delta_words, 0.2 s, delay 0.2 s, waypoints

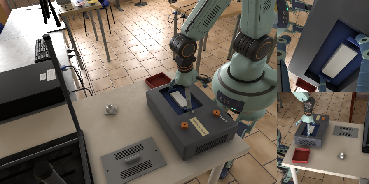R 172 562 616, 17 98 7, -92 19 -36, 142, tips 0 -86 144, 77 43 143, -76 43 143. Base. Camera 664, -6 65 76, 100 9 0

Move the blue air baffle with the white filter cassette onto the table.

R up 1 ccw 1 close 12t500515505i475487508m524487508 B500500500
